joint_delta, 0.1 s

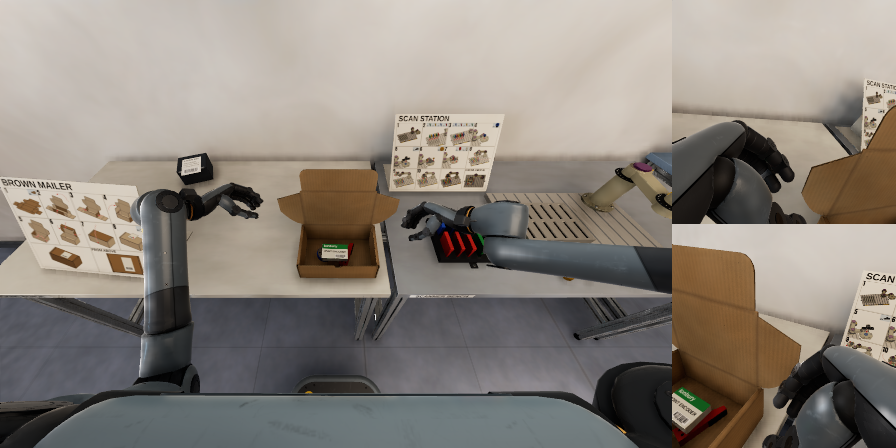R joints 61 95 -99 124 30 -3 92, 506 -208 171, -6 53 -85, 99 16 3, 27, tips 17 25 123, 25 68 124, 6 70 124, -15 71 121. L joints 6 12 15 116 55 -80 22, 555 229 209, 3 -76 -64, -100 -4 -1, 32, tips 17 -23 124, 26 -71 124, 6 -71 125, -15 -71 121. Torso joints 723. Base. Head 0 51. Camera 125 0 672, 63 0 -78, 0 -100 0

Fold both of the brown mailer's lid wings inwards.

R342507677455569568553505t499497500i500503500m500501500r500500500 L508510481485506545541501t500500500i500500500m500501500r500500500 B500500500 E499500
